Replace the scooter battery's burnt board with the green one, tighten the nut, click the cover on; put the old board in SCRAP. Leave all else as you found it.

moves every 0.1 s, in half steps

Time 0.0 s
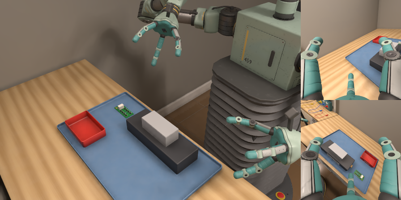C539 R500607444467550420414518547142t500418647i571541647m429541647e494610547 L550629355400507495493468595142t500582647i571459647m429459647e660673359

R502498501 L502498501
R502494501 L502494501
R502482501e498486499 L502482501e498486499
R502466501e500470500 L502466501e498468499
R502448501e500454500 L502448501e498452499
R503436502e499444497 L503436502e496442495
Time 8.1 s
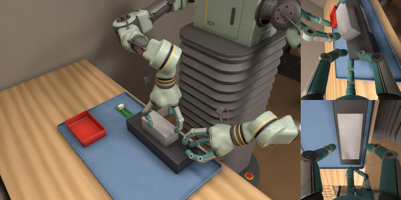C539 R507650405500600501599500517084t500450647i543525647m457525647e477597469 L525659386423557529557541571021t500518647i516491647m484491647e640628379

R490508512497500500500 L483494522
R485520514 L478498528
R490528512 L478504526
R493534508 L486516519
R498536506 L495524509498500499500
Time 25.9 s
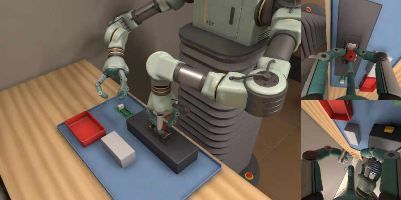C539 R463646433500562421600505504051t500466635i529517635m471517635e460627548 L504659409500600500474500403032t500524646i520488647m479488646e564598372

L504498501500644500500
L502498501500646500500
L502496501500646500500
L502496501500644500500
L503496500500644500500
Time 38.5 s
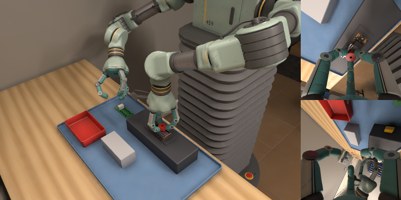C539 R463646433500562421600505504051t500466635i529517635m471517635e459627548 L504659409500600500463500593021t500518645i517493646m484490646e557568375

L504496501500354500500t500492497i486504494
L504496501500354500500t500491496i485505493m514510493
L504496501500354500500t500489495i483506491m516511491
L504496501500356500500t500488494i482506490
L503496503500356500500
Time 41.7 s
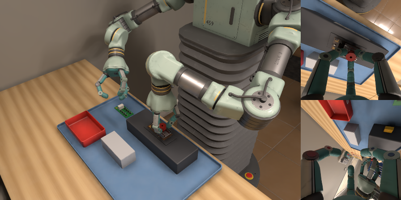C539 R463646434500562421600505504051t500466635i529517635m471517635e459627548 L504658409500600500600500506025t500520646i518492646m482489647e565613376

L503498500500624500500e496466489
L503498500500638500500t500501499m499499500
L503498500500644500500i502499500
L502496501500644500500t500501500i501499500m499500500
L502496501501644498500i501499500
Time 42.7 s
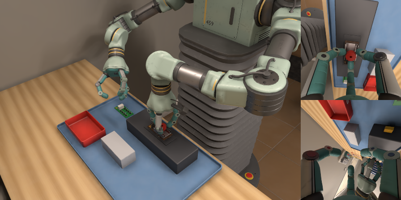C539 R463646434500562421600505504051t500466635i529517635m471517635e460627548 L504658409500600499466499406031t500524647i520489646m480488647e563595372

L503498500500644500500
L503498500500646500500
L503498500500646500500
L502496501501644498500e494470500
L503496503501644498500
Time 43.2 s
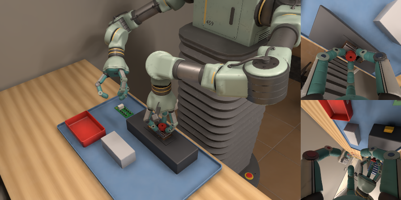C539 R463646434500562421600505504051t500466635i529517635m471517635e460627548 L504658409500600499402500481032t500524647i520488646m480488647e562587372

L503498503501644498500
L503498500502644501500
L503498500502644501500
L503496500502644501500
L503496500500646500500
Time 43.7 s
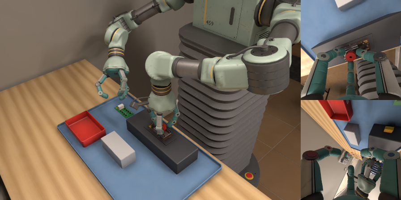C539 R463646434500562421600505504051t500466635i529517635m471517635e459627548 L504659409500600500433500574032t500524647i520488646m480488647e561581372

L503496500500646500500
L503498500500646500500
L503498500500644500500
L502498501500644500500
L502498501500644500500
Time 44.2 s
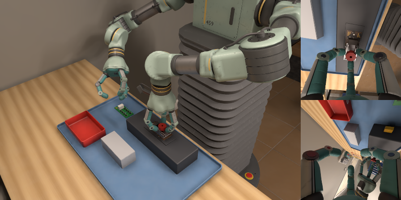C539 R463646434500562421600505504051t500466635i529517635m471517635e459627548 L504658409500600500529500596032t500524647i520488646m480488647e559574373

L502496501500644500500
L503498500500644500500
L503498500500642500500
L503498500500622500500
L503498500500596500500
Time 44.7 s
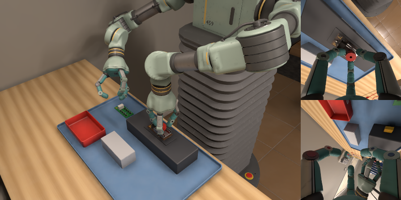C539 R463646434500562421600505504051t500466635i529517635m471517635e459627548 L504659409500600500596500527032t500524647i520488646m480488647e558569375

L503496500500574500500
L503498503500564500500
L503498503500556500500e480456523
L504498501500538500500e476452527
L501496498500520500500
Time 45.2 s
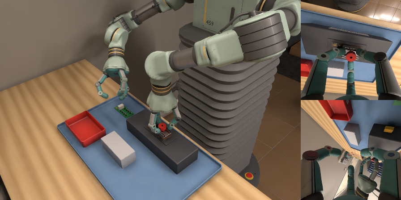C539 R463646433500562421600505504051t500466635i529517635m471517635e460627548 L504659409500600500598500481032t500524647i520488646m480488647e556563378

hold
hold
hold
Lt500499500m501501500
L504498501500496500500t500495500i496502500m504503500
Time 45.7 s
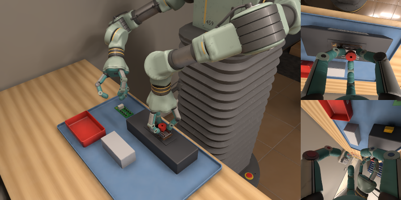C539 R463646434500562421600505504051t500466635i529517635m471517635e460627548 L504658409500600500598500478031t500523647i520488646m480488647e555561379

L504498501500484500500
L504496501500446500500t500495500i496502500m504503500
L502496501500406500500t500501500i496503500m501500500
L502496501500374500500t500497499i497502499m504502499
L503498500500362500500t500491496i491505495m510507494
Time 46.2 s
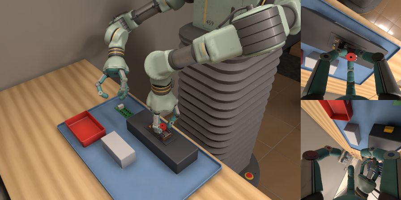C539 R463646434500562421600505504051t500466635i529517635m471517635e460627548 L504658409501600500598499521024t500520647i517491647m483489647e555562378

L503498500499356502500t500488495i487506493m514509492
L503496500499356502500m513509493
L503496500500354500500t500491496
L503496500500354500500t500490496i487505494
L503496500500354500500t500491496i487504494e505512494
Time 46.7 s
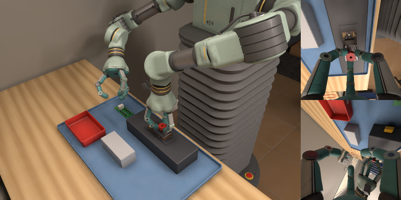C539 R463646434500562421600505504051t500466635i529517635m471517635e460627548 L504658409500600500533500594021t500518646i517493646m484489646e557565377

L504496501499356502500
L504494501499356502500t500490495i486505493m514510492
L504496501500356500500t500491496i487504494m512509493
L504496501500354500500t500490495i485505493m513510492
L504494501500354500500t500488495i484506492m515511491
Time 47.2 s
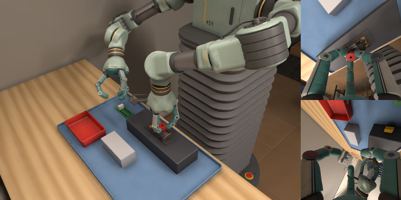C539 R463646434500562421600505504051t500466635i529517635m471517635e459627548 L504658409500600500436500577021t500518646i517492646m484489646e558568375

L504494501500354500500t500487494i482507491m517512490
L504494501500356500500
L504494501500356500500
L503494503500356500500i482506491
L503494503500354500500
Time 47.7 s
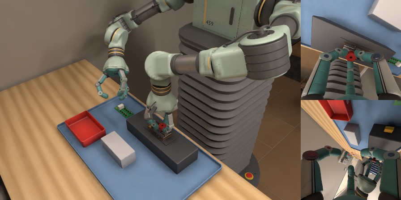C539 R463646433500562421600505504051t500466635i529517635m471517635e459627548 L504658408500600500401500485021t500518646i517493646m484489646e560573373

L503494503500354500500
L503494503500354500500
L503494503500356500500
L503494503500356500500
L503494503498356499500
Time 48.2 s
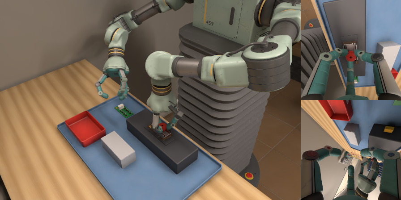C539 R463646433500562421600505504051t500466635i529517635m471517635e460627548 L504658408500600500463500407021t500518646i516493646m484489646e561580372

L500494503498354499500e500526500
L500494503500354500500
L502492501499354502500
L502492501499356502500
L502494501500356500500i482505491m517512490
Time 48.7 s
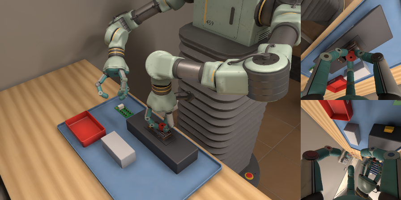C539 R463646433500562421600505504051t500466635i529517635m471517635e460627548 L504658409500600500561500420021t500518646i516492646m484489646e562586372

L502492501500360500500
L500492500500376500500e508578507
L500492500499396502500e510622519
L500492500499410502500e509648532
L503492500500426500500e505626536
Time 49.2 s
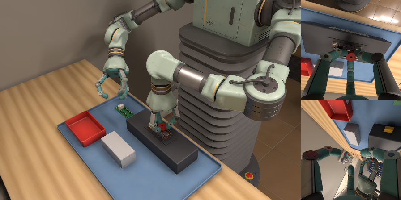C539 R463646434500562421600505504051t500466635i529517635m471517635e460627548 L504658409500600500600500493021t500518646i516492646m484489646e564604374

L503494500500452500500e500576527
hold
hold
hold
Lt500491496i488502495m512509494
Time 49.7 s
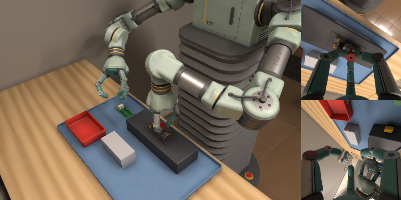C539 R463646434500562421600505504051t500466635i529517635m471517635e459627548 L504657409500600500599500514021t500518646i516492646m484490647e565614377

hold
Lm514508493
Li489504495m515508492
L502500501
hold
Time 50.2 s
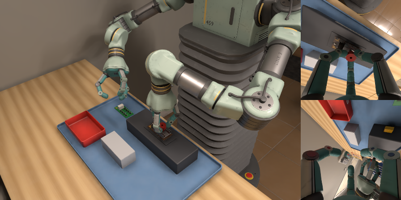C539 R463646434500562421600505504051t500466635i529517635m471517635e459627548 L504658409501600500599500514021t500518646i515491646m483489647e564614377

hold
L503488500500510500500
L503478500502518501500
L503468500502524501500
L503464500500526500500
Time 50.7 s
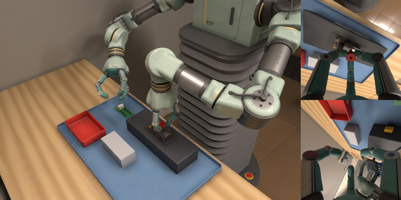C539 R463646434500562421600505504051t500466635i529517635m471517635e459627548 L504655409500600500600500506021t500518646i515491646m483489647e564612376

L505456497497528503500i490505495m516507492
L511454491496528507500
L524464476496524517500
L537476461494520529500
R510498495503500500500 L546488447491516537500
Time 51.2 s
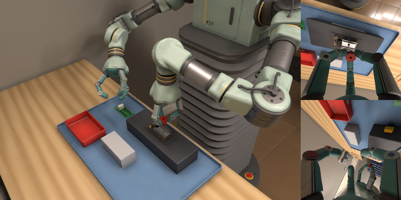C539 R463646434500562421600505504051t500466635i529517635m471517635e459627548 L506648405492600498599508488021t500517646i516491646m484488647e569607372

R519500487508500499500 L551492441490514542500
R532502478518500500500 L552494440492514543500
R545504470527500500500 L552496440490512545500
R557506462534500500500 L551498441490512545500
R565506456540500500500 L551498441489512543500
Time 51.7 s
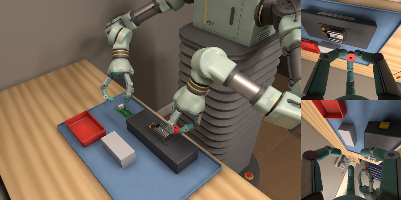C539 R469648429500571430600504505051t500466635i529517635m471517635e457624537 L515647393462592494590536477021t500517646i516491646m484488647e597615367

R570508453544500501500 L551498441489512543500
R573508452547502501500 L551498441489512543500
R573510452547502501500 L551498441490512545500
R575508451547500501500 L549496444490514542500
R575508451545500500500e527430356 L545496449490512539500i487504495m515509492
